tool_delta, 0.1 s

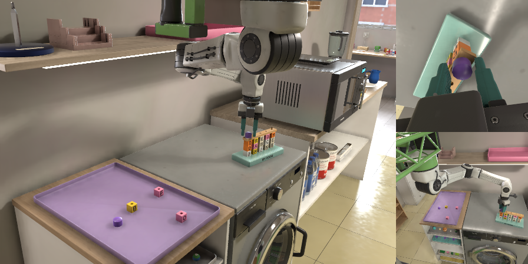R 221 497 1325, 0 100 0, -98 0 18, 36. Base. Camera 624, 1 35 94, 100 -3 0

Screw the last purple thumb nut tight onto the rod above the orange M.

R500500490 B500500500
